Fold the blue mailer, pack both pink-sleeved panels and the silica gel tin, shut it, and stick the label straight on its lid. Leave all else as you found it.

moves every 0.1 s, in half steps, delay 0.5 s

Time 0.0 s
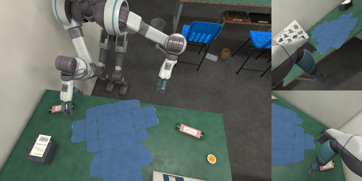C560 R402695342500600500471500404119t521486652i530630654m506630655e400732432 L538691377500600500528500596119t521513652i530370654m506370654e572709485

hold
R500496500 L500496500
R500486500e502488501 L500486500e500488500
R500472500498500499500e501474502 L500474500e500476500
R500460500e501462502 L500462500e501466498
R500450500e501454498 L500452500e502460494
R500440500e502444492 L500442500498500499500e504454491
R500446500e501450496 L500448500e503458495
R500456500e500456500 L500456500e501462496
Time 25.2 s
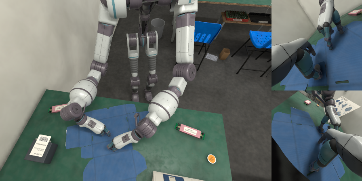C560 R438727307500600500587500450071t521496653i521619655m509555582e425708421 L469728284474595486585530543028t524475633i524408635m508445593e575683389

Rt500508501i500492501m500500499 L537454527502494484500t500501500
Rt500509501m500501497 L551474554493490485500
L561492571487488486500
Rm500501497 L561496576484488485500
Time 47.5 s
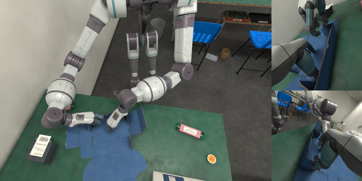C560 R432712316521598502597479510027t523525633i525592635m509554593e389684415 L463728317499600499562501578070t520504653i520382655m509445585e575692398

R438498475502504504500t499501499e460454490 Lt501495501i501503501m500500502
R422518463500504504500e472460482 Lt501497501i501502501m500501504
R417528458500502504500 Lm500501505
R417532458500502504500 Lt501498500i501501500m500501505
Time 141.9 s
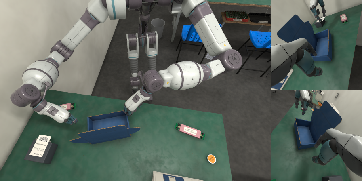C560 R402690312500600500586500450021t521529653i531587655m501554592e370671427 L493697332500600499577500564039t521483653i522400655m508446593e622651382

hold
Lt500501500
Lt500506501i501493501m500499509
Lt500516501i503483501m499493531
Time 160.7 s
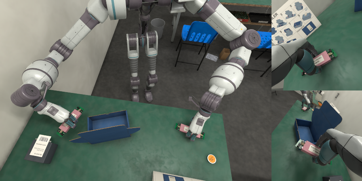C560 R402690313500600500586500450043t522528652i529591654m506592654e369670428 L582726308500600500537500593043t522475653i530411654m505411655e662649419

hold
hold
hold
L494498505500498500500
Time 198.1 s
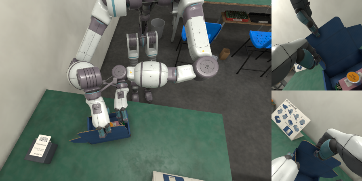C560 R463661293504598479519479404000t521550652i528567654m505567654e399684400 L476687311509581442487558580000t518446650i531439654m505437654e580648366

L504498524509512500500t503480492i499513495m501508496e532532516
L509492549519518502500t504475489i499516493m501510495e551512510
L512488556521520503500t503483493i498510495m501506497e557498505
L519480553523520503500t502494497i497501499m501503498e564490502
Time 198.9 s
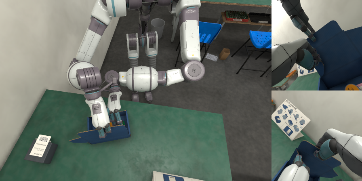C560 R463661293504598479519479404000t521550652i528567654m505567654e399684400 L472686310512577437488564576000t520440648i535445652m504438654e578657370

L516488515512508501500t499510503m500499501
L503498503
hold
Lt501490497i499507497m500503498
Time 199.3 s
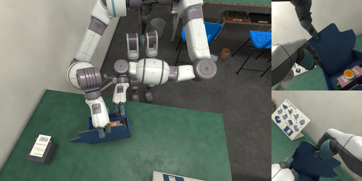C560 R463661293504598479519479404000t521550652i528567654m505567654e399684400 L477681320503585448499552585000t518442648i532441653m505436654e590655371

Lt503480493i498514494m501507496
Lt504481493
R501504497 Lt503494497i498503498m501500498
R501498497t503520492i501484493m501494497 Lt502512502i499487502m500489501
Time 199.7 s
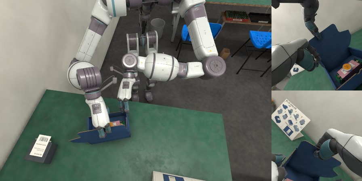C560 R463661293504598479519479404000t521550652i528567654m505567654e399684400 L481678324498590456505544590000t517451651i533435655m505435655e599653372

R502496499t501507498i501495498m500498499 Lt501524503i498476503m499482502
Rt499500500i500501500m500501500 Lt501525504i500476503m499488501
Rt499500500 Lt500516502i499484501m501489500
Rt500500499i499501500m500501500 Lt500506501i499494500
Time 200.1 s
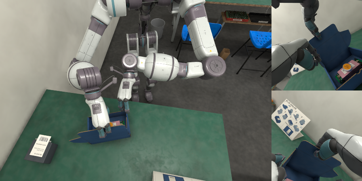C560 R463661293504598479519479404000t521550652i528567654m505567654e399684400 L481678324498590456505544590000t518444649i534442652m504436654e599653372

Rt500500499 Lt501501501i498499500
Rt500498499i499503499m500503499
Rt500495500i500506500m500505500 Li499501500
Rt501494500i501505500 Lt501499500
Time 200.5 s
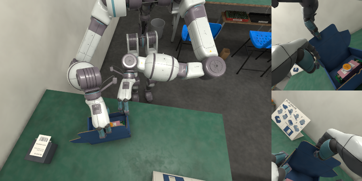C560 R463661292504598480519480404000t521548653i529568654m505568654e400684399 L481678324498590456505544590021t519463651i533422655m504421655e599653372

Rt501496501i502503501
Rt501497501i502502500m500502500 Li499501499m500501500
Rt500495501i501505500m500505500
Rt500494500i501506500m500506500
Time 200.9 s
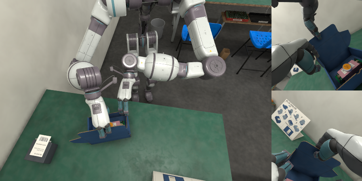C560 R463661293504598480519479404002t521547652i528569654m505570654e400684399 L481678324498590456505544590032t520469653i531416655m505416655e599652372

Ri500505500 Lt501499501
hold
hold
hold
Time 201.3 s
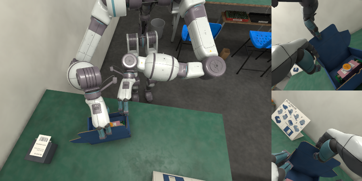C560 R463660293504598480519479404014t521541653i529575655m505575654e400684399 L481678324498590456505544590031t520468653i530417655m505417655e599652372

hold
R498494501
R494462505507496501500
R482430508513494505500t500502500i500499500m500498500 L498494501
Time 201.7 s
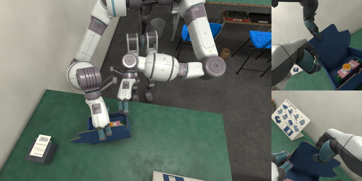C560 R463661293504598480519479404025t521536653i530581654m505580654e400684399 L481678324498590456505544590029t521467654i530417654m505417655e599653372

R453438497516492506500t500505500i500495500m500495500 L494460501504496500500
R424468486518492505500 L488428499511490500500e463470477
R405486479518492505500t500504500i500495500m500495500e469460490 L472416482512488501500e446458468
R401494475517494503500t500504500i500495500m500495500 L458422462511490500500e435456468
R405508470517494503500i500495500m500495500 L454428451511490500500e427458469
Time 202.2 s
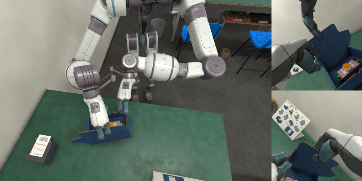C560 R462655293503598483521483404025t521536653i530581654m505580654e399682397 L481678324498590456505544590029t521467654i530417654m505417655e599653372

R410512466516492506500t500503500i500495500m500495500 L453430445512488501500e426456472
R422532463519492507500t500504500i500495500m500495500 L451442441512488501500e423452476
R430546457518494505500i500495500m500495500 L444456435509490500500e430422472
R443562451516494506500t500504500i500495500m500495500 L439474429509490500500e437394472
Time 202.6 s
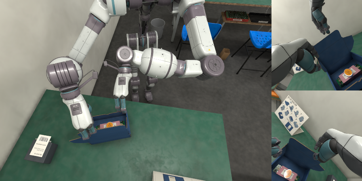C560 R443649291500600497527497404013t521541653i530575655m505574654e392669390 L476662320500593463498537593029t521467654i530417654m505417655e588645366

R455572450514492507500t500504500i500496500 L437486423507490501500e436384476
R463578448513492505500t500504500i500497500 L438494422508490503500e432388485
R470572452511494506500t500504500 L444494429508492503500e430402492
R482544471506496504500t500503499i500496499m501499499 L465494457503494503500e455440498
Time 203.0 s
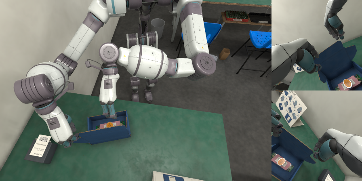C560 R427653284496599509532510406004t522545653i530569655m505568655e388664389 L467650310502596471491529595029t521467654i530417654m505417655e576637362

Rt501512496i500491496m501496498 L489498485
Rt501515494i500488495m501495497
R503496503t501507498i500494498m500498500
Rt500501500i499498500m500501501
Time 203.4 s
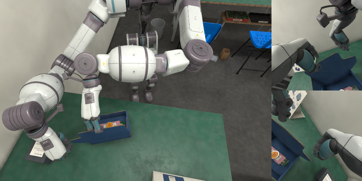C560 R417668274492597521537522410000t522548653i530565655m505564655e390660384 L453648294505598479483522596029t521467654i530417654m505417655e560614357

Ri499498499
R497502497t500501499i500498499 L497504497
L499504498
hold
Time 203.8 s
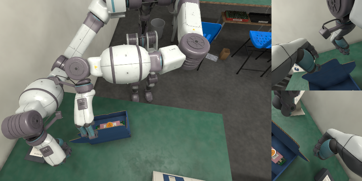C560 R416672272491597523538524411000t521551652i530564654m506562653e392660382 L450647290504598480481521596029t521467654i530417654m505417655e554606357

R500498500 L501500502
hold
hold
R502530504 L498528501t500496500i500503500m500503500
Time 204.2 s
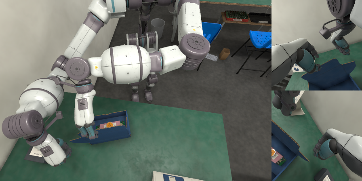C560 R415672272491597522538524411000t521550653i530564655m506563654e392660382 L450648290504598479481521596029t521467654i530417654m505417655e555607357

R501556508 L499552503t500496499i500501500m500501500
R502572510 L500566504t501488497i500506499m501504499e501532502
R501560508t501503500 L499556503t500499500i500501500m500502500e499524503
R503538507 L499536503t500496499i500502499m500502499
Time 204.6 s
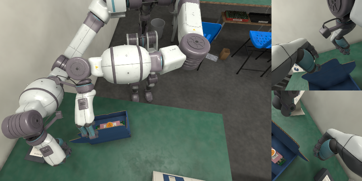C560 R415672272491597522538524411000t521549652i530564655m506563654e392660382 L450648290504598479481521596029t521467654i530417654m505417655e555607357

R502514504 Lt500492498i500505499m500503499
Ri499497499 L501498502t500503501i500500501m500500501
Lt500504501i500498501m500500501
Lt499503502i500499501m500503501
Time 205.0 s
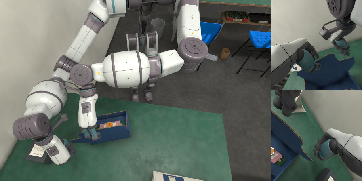C560 R416683273491597522538524411000t521549652i530564655m506563654e392664386 L450658291504598479481521596019t522460652i530421654m506420654e555612357

Ri500497499 Lt500497501i500504500m500506500
Lt500496500
Lt500495500i500505500m500506500
Lt500495500i500505500m500506500
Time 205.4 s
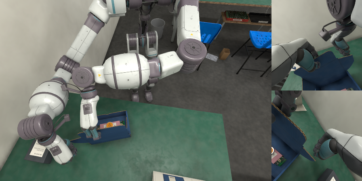C560 R416686274491597522538524411000t521550653i530565655m506563654e392666388 L450661291504598479481521596015t522458652i530423654m506422654e555614357

Li500505500m500506500
Rt500502499i500498499 Lt500495500i500505500m500506500
Lt500495500i500505500m500501500
L500504500t500500499i500505500
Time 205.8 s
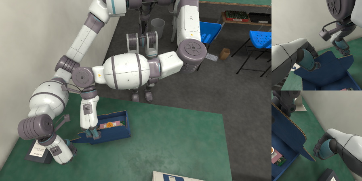C560 R416687274491597522538524411000t521550653i530564655m506563654e392666388 L450661291504598479481521596011t522458653i530425654m506427655e555614357

L500508500t500493498i500503499m500504498
L500510500t502483493i500510495m501509496
Rt501502500i499497499 L500510500t503472489i499516492m501512495
Lt504471487i499518491m501512494
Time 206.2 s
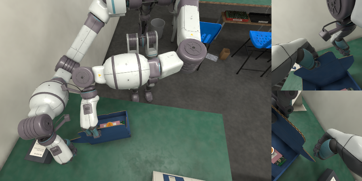C560 R416686274491597522538524411000t521550653i530564655m506563654e392666388 L450661291504598479481521596001t522453654i530431655m506432656e555614357

L499508498
L501508497
Lt504473488
hold
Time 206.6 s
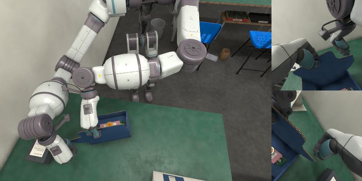C560 R416686274491597522538524411000t521550653i530565655m506563654e392666388 L450662291504598479481521596000t522451653i530433654m506433655e555614357

Rt501502499
R502498499i500498499
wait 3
R498500510 L501512497
R496500520 L501514497
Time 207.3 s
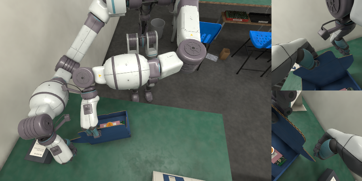C560 R416686274491597522538524411000t521550653i530565655m506563654e392666388 L450662291504598479482521596000t521450652i528433654m506433655e555615357

R493500523
R492500521
R492500526499498498500 L501514497
R493502534497498497500
R495500542483500492500
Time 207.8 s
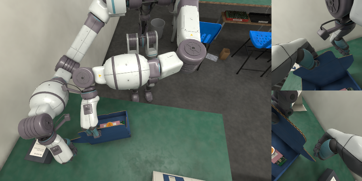C560 R416686275491597522538524411000t521550653i530565654m506563654e390666390 L450662291504598479482521596000t521450652i528433654m506433655e555615357

R499498547473502488500
R505498550467500486500
R512498551467500484500
R515500548466500483500
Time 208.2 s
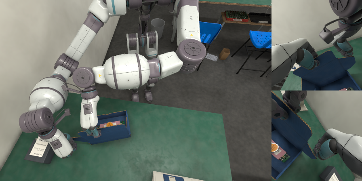C560 R415686280491597521538523411000t521550653i530565654m506563654e388667393 L450662292504598479482521596000t521450652i528433654m506433655e555615357

R515502542467500484500
R514504531473502488500t501506498i500494498m500499499
R514506520481506491500t502517494i500487495m500495497e527546556
R514508516483506492500t504527488i499480491m500492495
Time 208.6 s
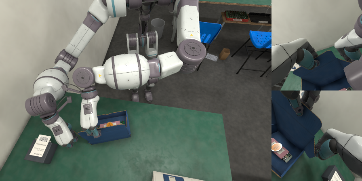C560 R415685289497600504539505408000t521550652i530565654m506563654e381674411 L450662292504598479482521596000t521450652i528433654m506433655e555615357

R516508515483506492500t504527488i499480491
R517506514481506493500
R518506511482506495500
R519506509482508495500
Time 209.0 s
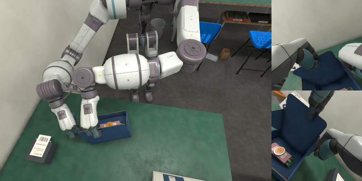C560 R419685298508598480538479410000t521550652i530565655m506563654e382685431 L450662292504598479482521596000t521450652i528433654m506433655e555615357

R523506507481508493500t505518492i504485494m501496498
R534508507477510493500t504511495i504490496m500499499 Lt504474489m501513493
R543508503471514494500t503503498i503495498m500501501
R547508496470516492500t501496500i501500500m499503502
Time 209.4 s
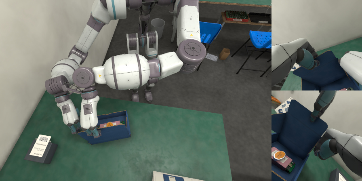C560 R422686301512593466531464412000t518553651i526565654m505561652e390695443 L450662292504598479482521596000t521450652i528433654m506433655e555615357

R547508487471514494500i500501500
R542508477474514496500m500502501
R537508470479514497500
R529506467486510498500t501505499i500498500m501498499
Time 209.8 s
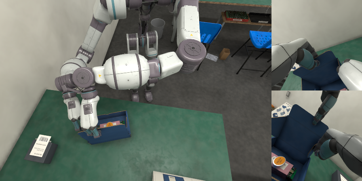C560 R427686302514587453524452416000t520553651i530564654m506561653e398702450 L450662291504598479482521596000t521450652i528433654m506433655e555615357

R518504472491504500500t503516494i500491496m501495497
R502500495500490504500t503519493i500488495m501493497e462488498
R489498518508478507500t502511496i500494497m500497499
R478496530513472509500t501502499i499499500m500501500 L500514500
